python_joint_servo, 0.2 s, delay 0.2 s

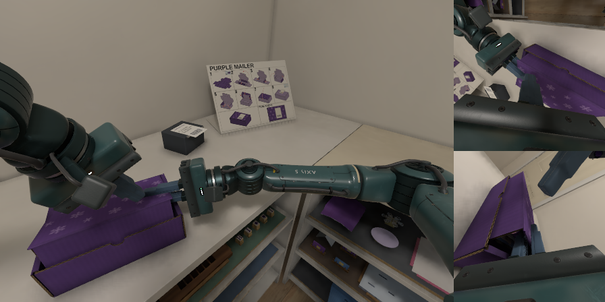R joints 73 43 -86 109 -30 17 -151, 449 43 101, 13 98 -13, 28 9 96, 8. L joints 138 38 -115 125 -74 52 -78, 395 55 162, 36 -34 -87, -24 86 -44, 0. Torso joints 243. Base. Camera 115 -25 394, 82 -23 -52, -27 -96 0
right.servo_j([1.278, 0.751, -1.501, 1.898, -0.517, 0.300, -2.628])
right.gripper.move(0.008)
left.servo_j([2.410, 0.662, -2.012, 2.188, -1.296, 0.906, -1.355])
left.gripper.move(0.000)
torso.move(0.243)
base.move(0.000, 0.000, 0.000)

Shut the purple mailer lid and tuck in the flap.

right.servo_j([1.279, 0.751, -1.509, 1.896, -0.517, 0.305, -2.625])
right.gripper.move(0.005)
left.servo_j([2.292, 0.701, -2.028, 2.018, -1.205, 0.990, -1.582])
